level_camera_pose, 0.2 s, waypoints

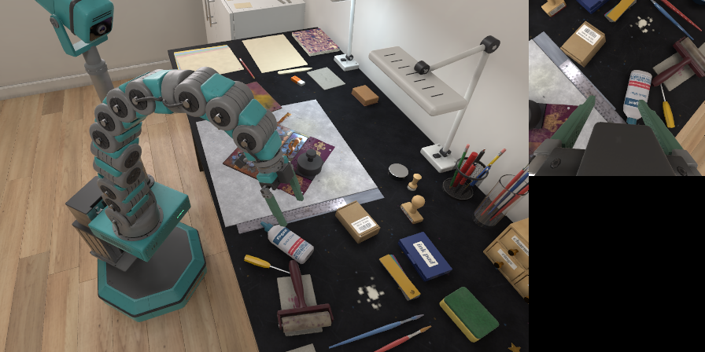R 70 674 491, 37 90 -22, -51 0 -86, 80. Camera 1513, 0 75 66, 100 -1 0
R518668373537590478449500414080

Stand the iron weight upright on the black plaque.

R515670364535590474441500420080
